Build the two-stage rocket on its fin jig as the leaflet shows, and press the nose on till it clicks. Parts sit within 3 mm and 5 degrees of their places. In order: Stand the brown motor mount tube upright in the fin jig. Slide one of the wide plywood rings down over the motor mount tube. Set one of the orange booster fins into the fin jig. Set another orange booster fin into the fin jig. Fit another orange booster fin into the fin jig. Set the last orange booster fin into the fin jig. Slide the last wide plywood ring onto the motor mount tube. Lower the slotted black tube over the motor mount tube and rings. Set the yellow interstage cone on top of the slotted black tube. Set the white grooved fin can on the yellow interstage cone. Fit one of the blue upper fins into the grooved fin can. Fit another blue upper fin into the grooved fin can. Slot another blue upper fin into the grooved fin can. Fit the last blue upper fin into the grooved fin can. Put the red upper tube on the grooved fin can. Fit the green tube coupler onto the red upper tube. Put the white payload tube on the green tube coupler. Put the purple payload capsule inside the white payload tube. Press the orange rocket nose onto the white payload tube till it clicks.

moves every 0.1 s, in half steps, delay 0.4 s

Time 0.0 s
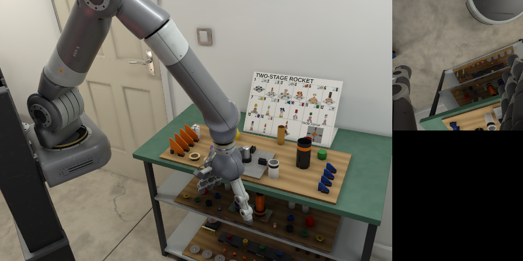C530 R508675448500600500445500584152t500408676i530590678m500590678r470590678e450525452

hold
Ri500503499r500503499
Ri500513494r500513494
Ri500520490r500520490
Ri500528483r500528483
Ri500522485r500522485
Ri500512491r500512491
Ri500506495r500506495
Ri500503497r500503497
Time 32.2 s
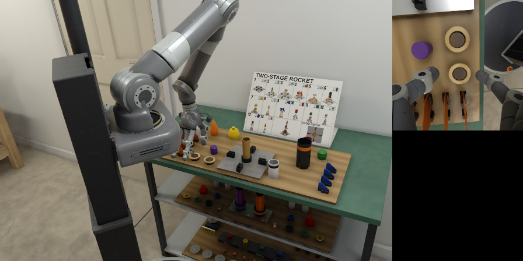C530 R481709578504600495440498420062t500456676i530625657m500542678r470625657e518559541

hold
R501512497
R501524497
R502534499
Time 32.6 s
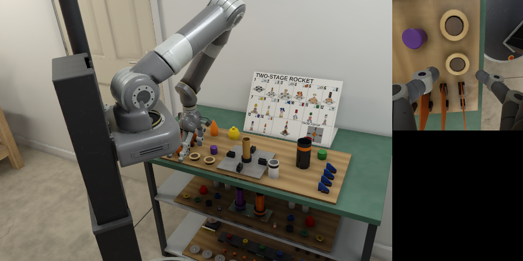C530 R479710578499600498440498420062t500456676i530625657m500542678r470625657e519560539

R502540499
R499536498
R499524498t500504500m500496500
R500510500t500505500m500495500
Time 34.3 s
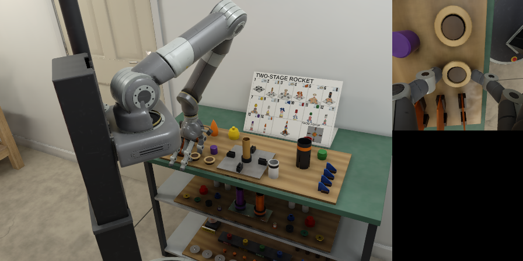C530 R479720578499600499440498420046t500462676i530620661m500532678r470619662e520568544

R576436481498530501500t500508498i500492505r500492505e521446418
R592440477500536500500i500492505r500492505
R598444476500538500500i500492505r500492505
R598444476500540500500i500493504m500488497r500491504
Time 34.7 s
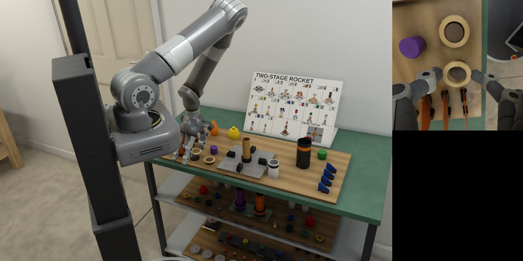C530 R485710577498600498433498425046t500463676i530610668m500532678r470609668e522560535

R598444476498540501500
R598444476498538501500r500495502
R598444476500538500500e502478424
R595450478500538500500
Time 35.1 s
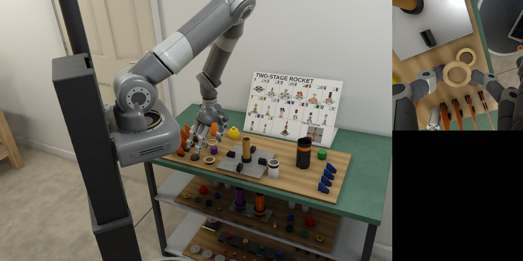C530 R505697571498600499415498447046t500463676i530601674m500532678r470600674e524549516

R584478479500532500500
R567508484500526500500
R536528491
R512530498499504498500
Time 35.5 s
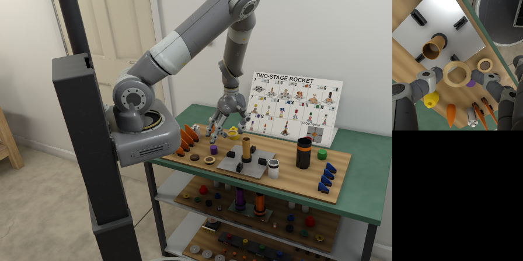C530 R526685566497600500403497474046t500463676i530599675m500532678r470595676e525544499

R498520501
hold
hold
hold
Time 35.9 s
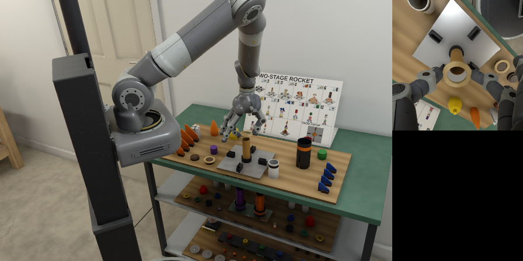C530 R536689563497600500401497486046t500463676i530599675m500532678r470595676e527547497

R499508498
R497518499
R498520501
R500520500
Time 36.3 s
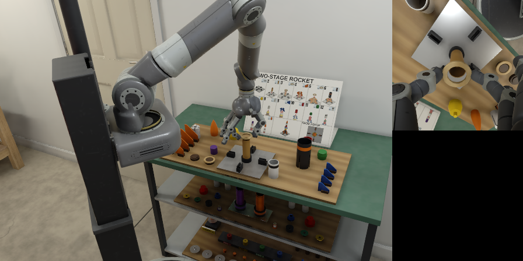C530 R535690563497600500401497486046t500463676i530599675m500532678r470595676e528548498

R500528500
R500540500
R500552500
R500558500e520544519
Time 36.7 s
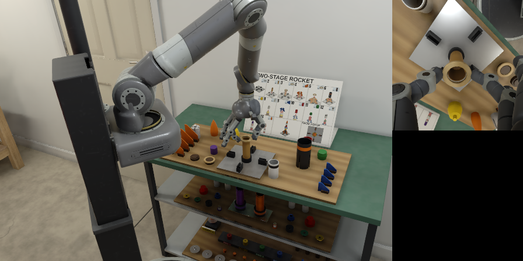C530 R535694563497600499401497486046t500463676i530599675m500532678r470595676e529550500

R500560500
R500558500
R500544500500500500500
R500528500
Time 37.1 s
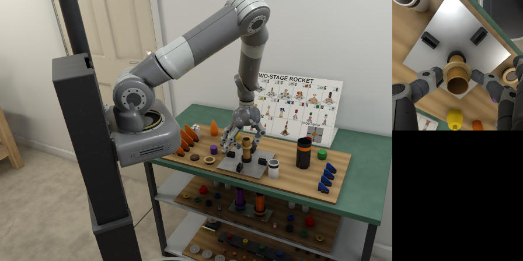C530 R535705564497600499401497486046t500463676i530599675m500532678r470595676e533558504

R500512500
hold
R499500498
hold
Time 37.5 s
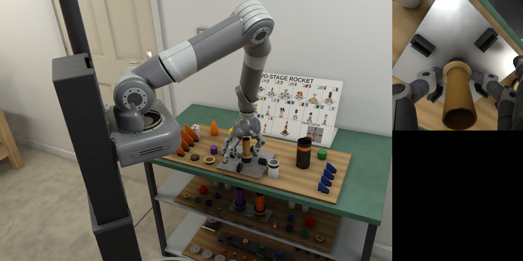C530 R535715564497600499401497486046t500463676i530599675m500532678r470595676e535564507

Rt500506499i500499500m500491498
Rt500502500m500497500
Rt500499500i500501500m500501500
Rt500498500i500501500m500502500
Rt500496500m500503500
Rt500495500m500504500
Ri500512492m500505500r500514493
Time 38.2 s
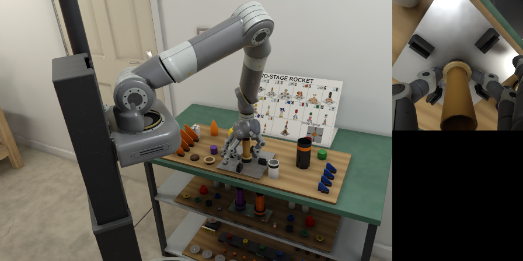C530 R535715563497600499401497486049t500462676i530599675m500534678r470595676e535565508

Rt500498500i500519488r500517491
Ri500520487r500517490
Ri500514489r500516489
R500498500i500507494r500513490
R500484500i500505496r500509492
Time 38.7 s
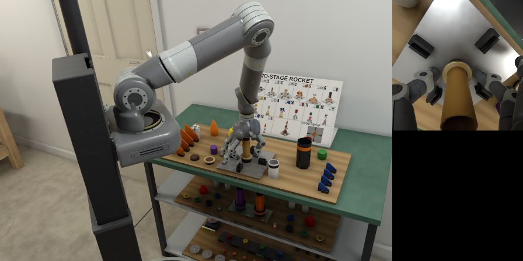C530 R535716563497600499401497486057t500458676i530604672m500538678r470602673e535565508

R500466500i500503497r500505496
R500436500i500504496
R500408500r500501499
R500390500e468430458
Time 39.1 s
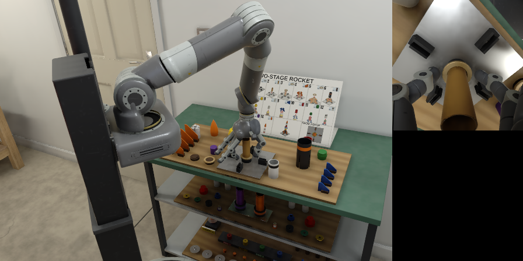C530 R535714563497600499401497486058t500458676i530620661m500540678r470622659e535564507

R494386501498498501500r500501499e463430457
R474390507498492501500r500503497e458432469
R450404516500484500500t500504500m500496500
R421442527500474500500t500512500m500488500
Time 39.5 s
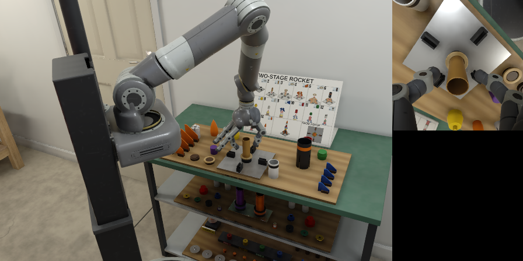C530 R535699563497600500401497486059t500458676i530624658m500540678r470623659e531555503

R399482533500466500500m500488500
R390514537500464500500t500512500m500488500
R390530537500464500500t500512500m500488500
R391534535500464500500t500512500m500489500
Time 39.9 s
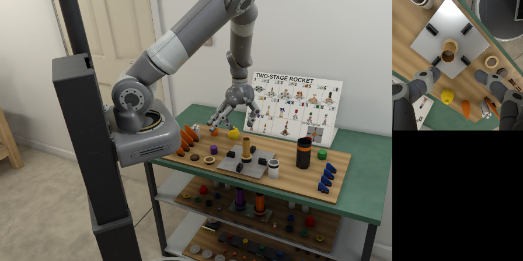C530 R525676567498600499403498474051t500461676i530624657m500536678r470621660e520538497

R390534533500466500500t500502500i500500501m500496499r500503497e494522576
R390536533502466499500t500505498i500495504m500491497r500501499
R393536534502464499500t500501500i500499500m500499500r500504496
R393534534501464502500t500504499i500499500m500495499r500504497
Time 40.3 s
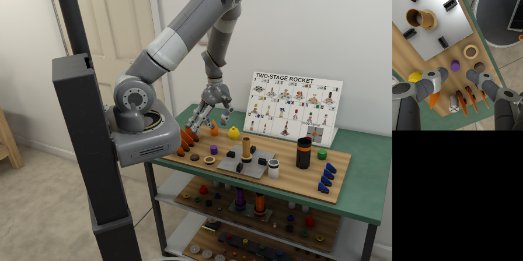C530 R501681575499600499414499449022t500476676i530624657m500521678r470621660e517538512

R393534534501466502500t500505499i500501499m500494498r500501499
R399534533502468499500t500499501i500506494m500501501r500504496
R409530529502470499500t500501500i500506495m500498500r500502498e465534574
R434520520503478501500t500500501i500507494m500504502r500503497e477528549
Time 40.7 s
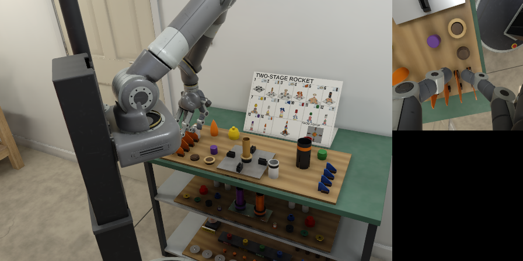C530 R477689583500600499431499428014t500479675i530618663m500516677r470620661e513544531

R460512510501486502500t500501500m500498500r500501499e486516528
R482504505t500500501m500503501r500501499e493508513
Ri500503497r500501499e499502503
hold
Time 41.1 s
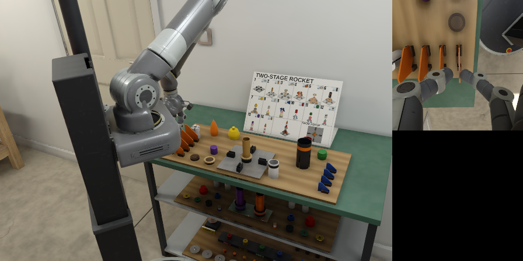C530 R458696589501600500448500415010t500480675i530621660m500514677r470623658e506551548

R502500499
R500502500i500503497
R500510500502498499500
R500522500
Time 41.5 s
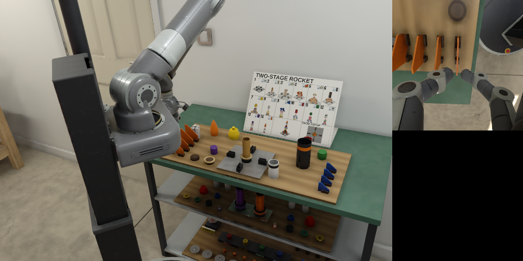C530 R455696590500600500450500413013t500480676i530623659m500516678r470624657e505552549

R499534498
R499540498
R502534499
R500524500t500505500i500502498m500496500
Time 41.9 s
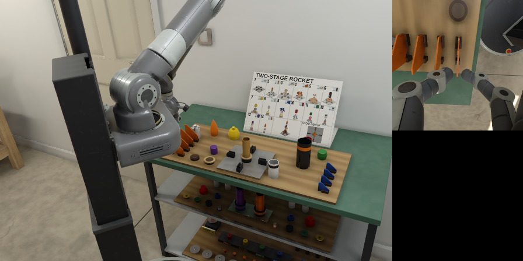C530 R455699590500600500451501413013t500480676i530622659m500517678r470625657e505554551

R500512500m500495500
Rt500506500
Rt500506500i500503497m500495500
Rt500506500m500495500
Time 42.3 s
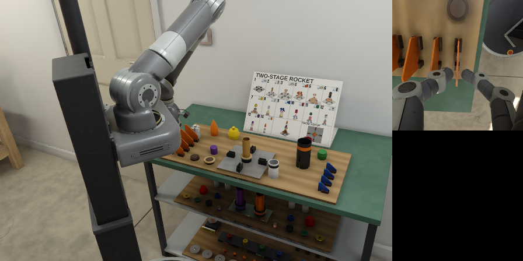C530 R455706590500600500451500413012t500481676i530622659m500516678r470625657e505559555

Rt500505500m500495500
Rt500502499m500496498r500499501
Rt500505497i500501499m500490495r500495504
Rt500509495i500496503m500485492r500493506
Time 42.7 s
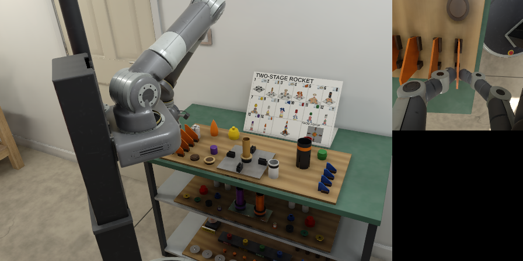C530 R455707590500600500451501413000t500487676i530621660m500511678r470625657e505559555

Ri500493505m500486493r500492506
R500496500t500510496i500493505m500486494r500492506
R500482500i500496503r500492506
R505464497500504500500i500499500r500492505e510478476
R529446486498518501500i500501499r500492505e523460451
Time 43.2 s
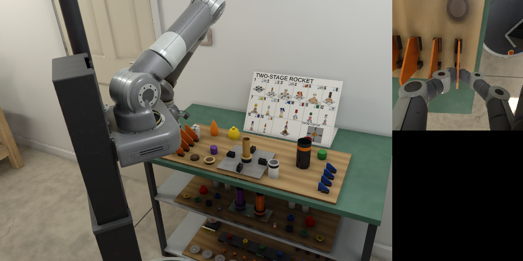C530 R455707590500600500451501413000t500488676i530616664m500510678r470620661e505559555

R558438473498534501500r500492505e530446426
R585446460498550501500i500503498r500492505
R603460450497560504500r500492504
R611466448497566504500m500485493r500491504
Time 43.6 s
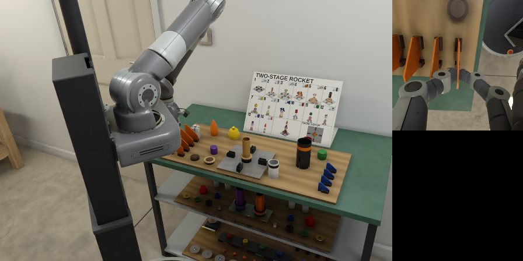C530 R456701589500600500448500414000t500489676i530606671m500510678r470610668e507554549

R611468448497568504500
R611468448497566504500
R611468448497566504500
R611468448497566504500e514482401
